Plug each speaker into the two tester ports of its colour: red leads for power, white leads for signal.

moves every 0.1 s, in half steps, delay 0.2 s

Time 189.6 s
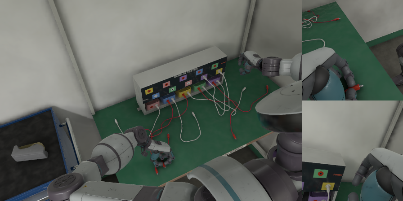C547 R602733526473590535507466594007t524539633i526578635m509555593e712666424 L489795413503595469410489458000t524454632i529431635m509446587e415692334

Lm500500496
Lt502492496i502508495m500500496
L500500500t502489495i502511494m500499497
L500498500t502488494i503512493
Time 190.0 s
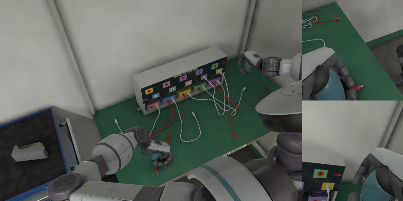C547 R602733526473590535507466594007t524539633i526578635m509555593e712666424 L489795413503595469410489458000t524454633i527431635m509446582e415692334

L500490502500498500500t501491496i502509495m500498498
L499482504500496500500t501494497i501507496
L499474510500488500500
L496464518498478502500
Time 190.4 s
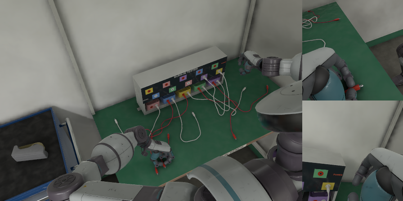C547 R602734526473590535507466594007t524539633i526578635m509555593e712666424 L489794413503595469410489458000t525454633i529431635m509445579e415692333

L494456529498466502500
L494452540497456504500
L492456545497446504500t501492496i501508495m500500501e489466492
L491460549495438503500t501490495i501510494
